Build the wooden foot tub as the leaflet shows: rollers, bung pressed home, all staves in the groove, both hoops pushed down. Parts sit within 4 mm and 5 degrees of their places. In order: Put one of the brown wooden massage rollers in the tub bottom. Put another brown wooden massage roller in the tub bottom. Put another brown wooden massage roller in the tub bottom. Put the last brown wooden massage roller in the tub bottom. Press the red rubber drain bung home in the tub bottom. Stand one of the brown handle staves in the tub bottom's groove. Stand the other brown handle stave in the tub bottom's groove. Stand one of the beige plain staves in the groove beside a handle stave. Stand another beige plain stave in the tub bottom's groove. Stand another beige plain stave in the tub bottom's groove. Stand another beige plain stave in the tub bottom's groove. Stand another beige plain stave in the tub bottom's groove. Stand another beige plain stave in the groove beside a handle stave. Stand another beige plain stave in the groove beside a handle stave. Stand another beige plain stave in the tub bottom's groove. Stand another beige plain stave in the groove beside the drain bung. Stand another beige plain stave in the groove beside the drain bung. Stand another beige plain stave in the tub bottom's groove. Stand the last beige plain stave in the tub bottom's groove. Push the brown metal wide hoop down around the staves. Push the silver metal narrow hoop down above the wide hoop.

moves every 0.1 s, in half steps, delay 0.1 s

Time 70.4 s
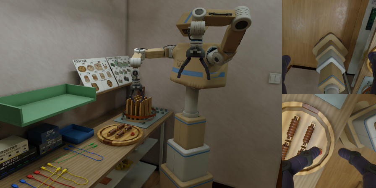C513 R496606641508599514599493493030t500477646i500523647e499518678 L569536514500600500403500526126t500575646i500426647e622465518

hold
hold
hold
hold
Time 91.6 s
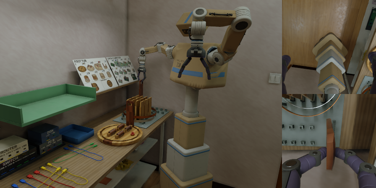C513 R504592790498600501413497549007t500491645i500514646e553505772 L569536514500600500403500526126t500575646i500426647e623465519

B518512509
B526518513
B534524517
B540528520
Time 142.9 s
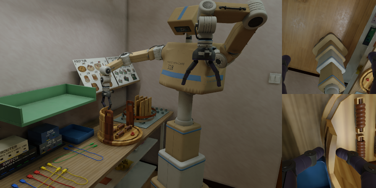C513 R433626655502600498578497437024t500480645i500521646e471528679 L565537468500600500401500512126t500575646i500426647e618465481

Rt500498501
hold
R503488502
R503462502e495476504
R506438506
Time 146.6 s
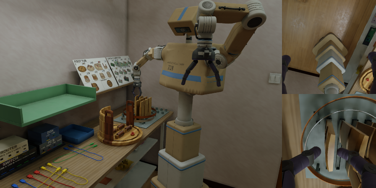C513 R493626756500600500587500451026t500478646i500521647e523519725 L565537468500600500401500512126t500575646i500426647e617466481

hold
hold
Rt500506500i500494500
hold
Rt500506500i500494500
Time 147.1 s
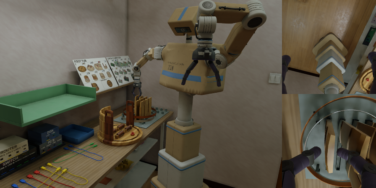C513 R493627756500600500587500451020t500482646i500518647e523520725 L565537468500600500401500512126t500575646i500426647e617465481

Rt500506500i500494500
Rt500506500i500494500
Rt500501499i500498499
Rt500512494i500480490
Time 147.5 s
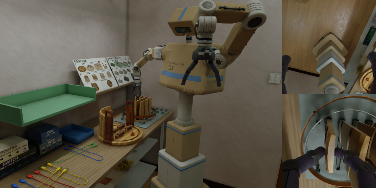C513 R493627756500600500587500451011t500487647i500514648e523520725 L565537468500600500401500512126t500575646i500426647e617465481

Rt500524486i500464478
Rt500532479i500456467
Rt500531480i500457468
R502478497t500530481
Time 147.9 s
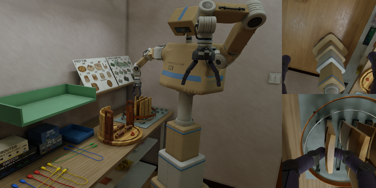C513 R493627756500600500587500451007t500489645i500512646e523520725 L565537468500600500401500512126t500575646i500426647e617465481

R502448494
R495426475
R483418444e536452504
R471426412500504500500
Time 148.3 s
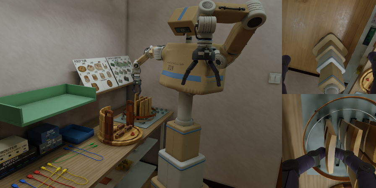C513 R492616752500600501587500451007t500489645i500512646e529510726 L565537468500600500401500512126t500575646i500426647e617465481

R460444391498508499500
R453462377498512499500
R451480373498514499500
R450488371497518501500e452518493
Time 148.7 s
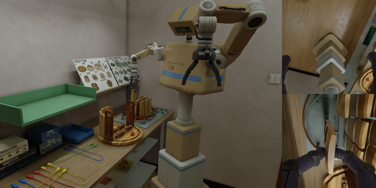C513 R483606730500600501584500445007t500489645i500512646e528508726 L565537468500600500401500512126t500575646i500426647e617465481

R449492368496522500500e440522490
R452492367497528501500e426522481
R457498368498532499500e415524474
R453502370498536499500
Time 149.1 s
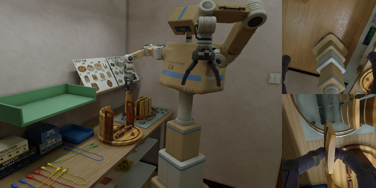C513 R474605706500600500575500434007t500489645i500512646e517511724 L565537468500600500401500512126t500575646i500426647e617465481

R448514374497540498500
R440526386497540498500
R433538397496538500500
R434544415497530501500
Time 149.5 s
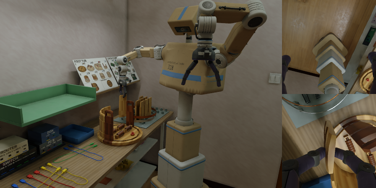C513 R462609680501600499555498416007t500489645i500512646e496515713 L565537468500600500401500512126t500575646i500426647e617465481

R441540433499518502500
R459528457
R480510480499502502500
hold
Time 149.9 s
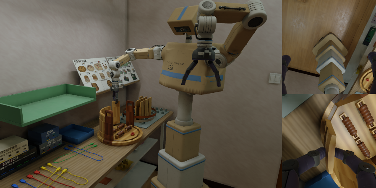C513 R449618665502600498542497409007t500489645i500512646e481520698 L565537468500600500401500512126t500575646i500426647e618465481

R503496502
hold
R500500500
R494506501500498500500
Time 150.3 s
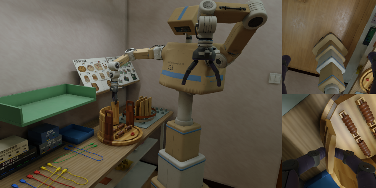C513 R449618665501600498542497409007t500489645i500512646e481520699 L565536468500600500401500512126t500575646i500426647e618465481

R493512503500496500500
R497514501
R502516501
R503522499
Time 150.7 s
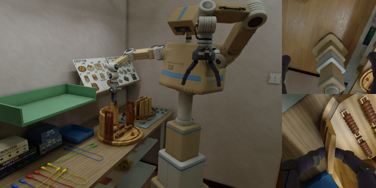C513 R447621665502600498543497410007t500489645i500512646e480522697 L565537468500600500401500512126t500575646i500426647e618465481

R503522499
R501516498
R500506500
hold
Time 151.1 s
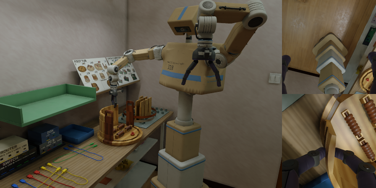C513 R447626665502600498543497410007t500489645i500512646e479524695 L565537468500600500401500512126t500575646i500426647e618465481

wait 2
R504498500t500516492i500475487
Rt500499500i500499500
Rt500498500i500502500
R503490499t500497500i500504500
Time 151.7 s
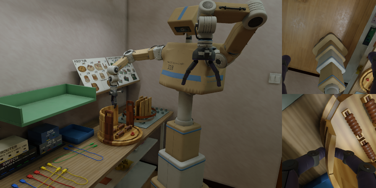C513 R447626665501600498543497410010t500487645i500513646e479524695 L565537468500600500401500512126t500575646i500426647e618465481

R502464501t500494500i500507500
R504440505t500492500i500507500
R514442519500496500500t500495501i500504500
R528460537500492500500
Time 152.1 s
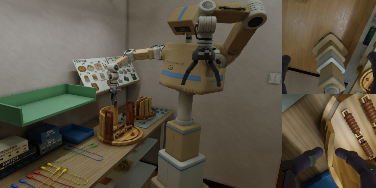C513 R447618666501600497543497410024t500480645i500520646e482520700 L565537468500600500401500512126t500575646i500426647e618465481

R548476566501486498500
R566486590503480499500
R576490603503478499500
R577490606500478500500
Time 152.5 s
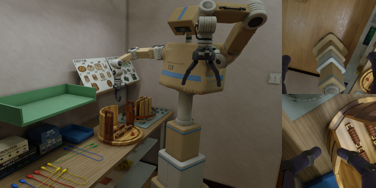C513 R458614681501600499553498416025t500479646i500521646e495516712 L565537468500600500401500512126t500575646i500426647e618465481

R576492608500476500500e592482557 Le496500500
R577494609501476498500e593486548
R575494605500478500500e592482538
R577494609502478501500e587474527
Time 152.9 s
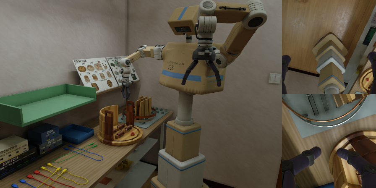C513 R473613703502600499567498425025t500479646i500521646e515512723 L565536468500600500401500512126t500575646i500426647e617465481

R577494609502478501500e584474521
R577494609502478501500e577476514
R572494606502478501500e564480508
R573496609502476501500
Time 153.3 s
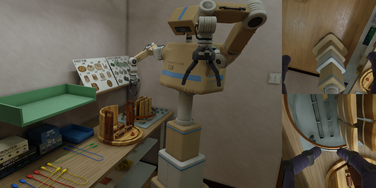C513 R487613723501600500576499435025t500479646i500521646e528508726 L565536468500600500401500512126t500575646i500426647e617465481

R568498601499478502500
R562502592499480502500
R545518567502486501500
R527530539
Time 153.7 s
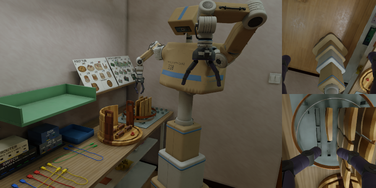C513 R502613746500600499586499449025t500479646i500521646e536505726 L565537468500600500401500512126t500575646i500426647e617465481

R514524516502496501500
hold
hold
R501496498
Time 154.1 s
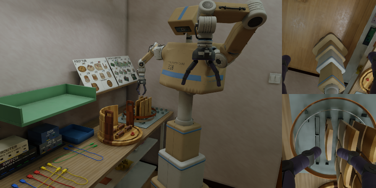C513 R504618750500600500588500452025t500479646i500521646e535507726 L565536468500600500401500512126t500575646i500426647e617465481

hold
R501500498
R500506500
R499516502500502500500
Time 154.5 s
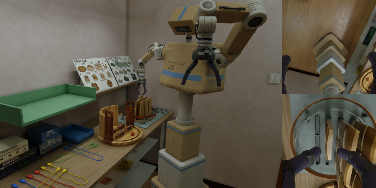C513 R504618750500600500587500451025t500479646i500521646e535508726 L565537468500600500401500512126t500575646i500426647e617465481

R501526503
R503534499
R503530499
R503522499
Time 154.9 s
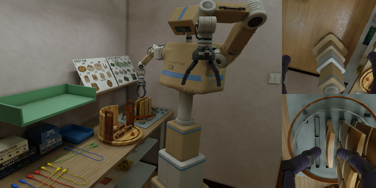C513 R504625750500600500587500451025t500479646i500521646e532513726 L565537468500600500401500512126t500575646i500426647e617465481

R503510499
hold
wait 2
Rt500505500i500495500
hold
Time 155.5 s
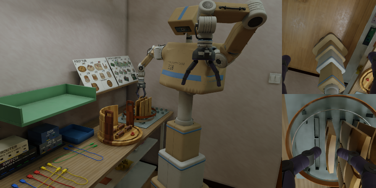C513 R504627750500600500587500451025t500479646i500521646e532514726 L565537468500600500401500512126t500575646i500426647e617465481

Rt500505500i500495500
Rt500505500i500495500
Rt500505500i500495500
Rt500505500i500495500
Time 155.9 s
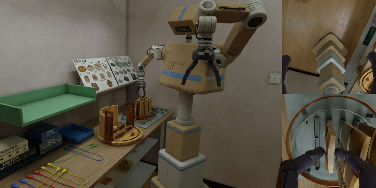C513 R504627750500600500587500451012t500486646i500515647e532514726 L565537468500600500401500512126t500575646i500426647e617465481

Rt500506497i500491496
Rt500518490i500473485
Rt500528482i500459472
Rt500531481i500457469
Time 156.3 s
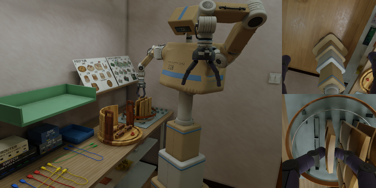C513 R504627750500600500587500451008t500488645i500513646e532514726 L565537468500600500401500512126t500575646i500426647e617465481

R501482498t500530481
R500454496e521474501
R494438480e522460500
R482438458e515456498
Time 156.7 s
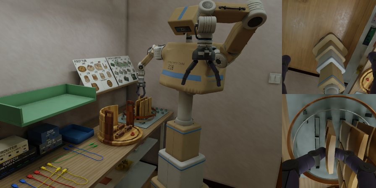C513 R503623750500600500587500451007t500489645i500513646e533512726 L565536468500600500401500512126t500575646i500426647e617465481

R463446431500506500500e504470498
R447452412500520500500
R438460401498534499500
R434464396498548499500
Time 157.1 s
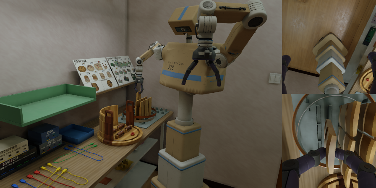C513 R494611735500600501582501443007t500489645i500513646e534505726 L565537468500600500401500512126t500575646i500426647e617465481

R434470396498556499500
R433476393497560501500
R436482392497560501500e431526489
R437488391498562499500e418534480
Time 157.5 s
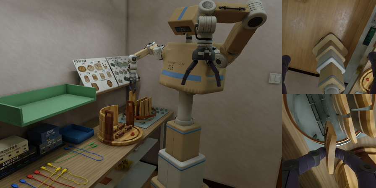C513 R480606713500600500553500415007t500489645i500513646e522508725 L565537468500600500401500512126t500575646i500426647e617465481

R441498388497564498500
R445508389496564500500
R456524391497556501500
R472544406497538501500
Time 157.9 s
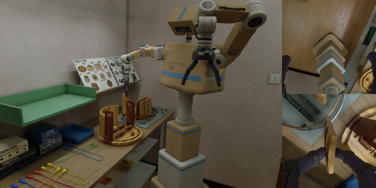C513 R467607690500600498511498401007t500489645i500513646e503514718 L565537468500600500401500512126t500575646i500426647e617465481

R487550420497520501500
R496544429
R502528449499502502500
R506512475
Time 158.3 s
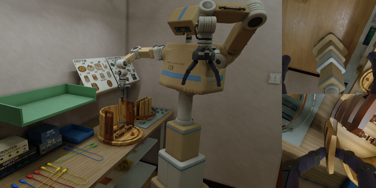C513 R464616675500600498498498400007t500489645i500513646e493517711 L565537468500600500401500512126t500575646i500426647e618465481

hold
hold
R502496501
hold
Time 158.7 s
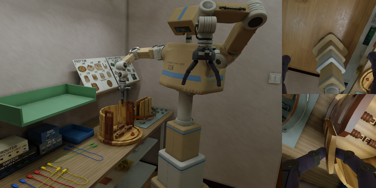C513 R464618671500600498498498400007t500489645i500513646e491518709 L565536468500600500401500512126t500575646i500426647e618465481

Rt500529482i500456468
R500496500
hold
R502496501
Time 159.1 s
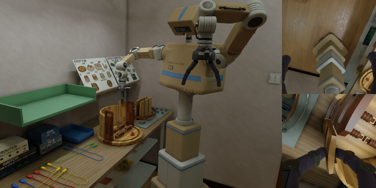C513 R464618671500600497498497400007t500489645i500513646e491518709 L565537468500600500401500512126t500575646i500426647e617465481

hold
hold
R503500502496498500500
R502502504491498499500
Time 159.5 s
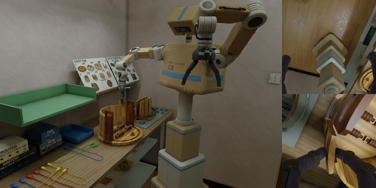C513 R464618671500600497498497400007t500489645i500513646e491518709 L565537468500600500401500512126t500575646i500426647e618465481

R502502501
R502502497497500501500
R503504495
R502506497
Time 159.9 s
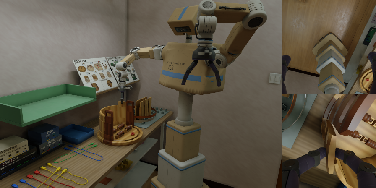C513 R464619671500600493499493400007t500489645i500513646e492518710 L565537468500600500401500512126t500575646i500426647e617465481

R502514497
R502522497502500501500
R503524492504500500500
R502518489504500500500
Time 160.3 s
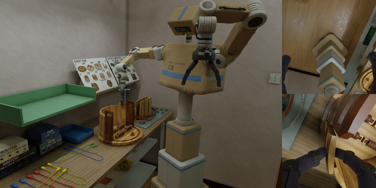C513 R464623671500600494499494400007t500489645i500513646e489520707 L565537468500600500401500512126t500575646i500426647e617465481

R502510489504500500500
R503504492504500500500
hold
hold
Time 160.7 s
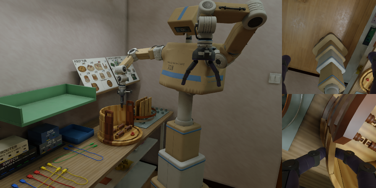C513 R463626669500600497499497400007t500489645i500513646e487521705 L565537468500600500401500512126t500575646i500426647e618465481

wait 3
R504498500
hold
R504496500
hold
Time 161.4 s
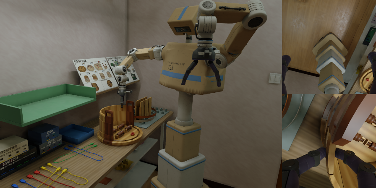C513 R464626669500600497499497400007t500489645i500513646e487521705 L565537468500600500401500512126t500575646i500426647e618465481

hold
R503498499t500522488i500465478
Rt500508497i500486495
Rt500499500i500501500
R503492499t500497500i500503500
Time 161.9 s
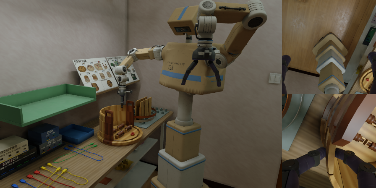C513 R464626669500600497499497400008t500488645i500513646e487521705 L565537468500600500401500512126t500575646i500426647e618465481

R502470501t500496500i500504500
R502442501t500492500i500506500
R503418502
R503406502
